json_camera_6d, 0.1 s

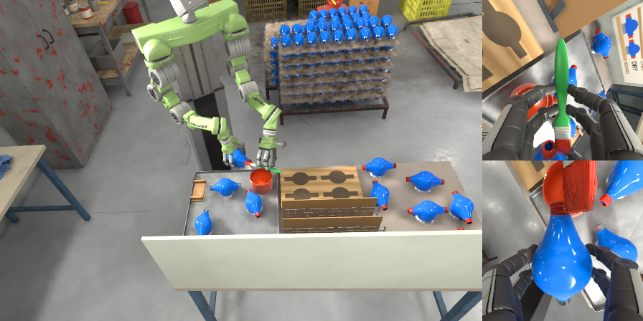R -21 -10 1712, 32 59 74, -49 77 -40, 69, tips 19 -44 146, 18 42 147, -18 41 146, -18 -43 147. L 117 31 1588, -9 97 22, -60 13 -79, 12, tips 18 12 146, 18 -16 146, -18 -11 145, -18 11 145. Base. Camera 1396, -12 -68 -73
{"right": {"position": [-0.021, -0.010, 1.712], "rotation": [0.809, 0.232, -0.540, -0.490, 0.773, -0.403], "gripper": 0.069, "thumb": [0.019, -0.044, 0.146], "index": [0.018, 0.042, 0.147], "middle": [-0.018, 0.041, 0.146], "ring": [-0.018, -0.043, 0.147]}, "left": {"position": [0.117, 0.031, 1.588], "rotation": [0.798, 0.207, -0.567, -0.596, 0.126, -0.793], "gripper": 0.012, "thumb": [0.018, 0.012, 0.146], "index": [0.018, -0.016, 0.146], "middle": [-0.018, -0.011, 0.145], "ring": [-0.018, 0.011, 0.145]}, "base": [0.000, 0.000, 0.000]}

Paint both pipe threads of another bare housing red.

{"right": {"position": [-0.021, -0.011, 1.711], "rotation": [0.808, 0.233, -0.541, -0.492, 0.773, -0.402], "gripper": 0.055, "thumb": [0.019, -0.008, 0.138], "index": [0.021, -0.010, 0.126], "middle": [-0.015, -0.010, 0.126], "ring": [-0.015, 0.012, 0.126]}, "left": {"position": [0.122, 0.023, 1.588], "rotation": [0.796, 0.211, -0.567, -0.597, 0.127, -0.792], "gripper": 0.000, "thumb": [0.018, -0.020, 0.126], "index": [0.018, 0.030, 0.114], "middle": [-0.018, 0.033, 0.112], "ring": [-0.018, -0.032, 0.114]}, "base": [0.000, 0.000, 0.000]}
